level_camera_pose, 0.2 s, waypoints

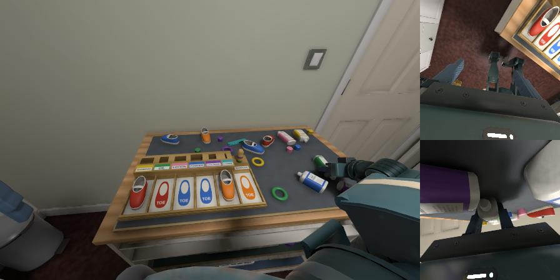R 483 439 401, 5 71 71, -100 0 8, 32. L -342 214 83, 0 100 0, 90 0 43, 110. Base. Camera 466, 0 59 81, 100 0 0
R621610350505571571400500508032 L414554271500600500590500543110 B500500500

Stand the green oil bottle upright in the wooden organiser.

R620603350505571571400500508026
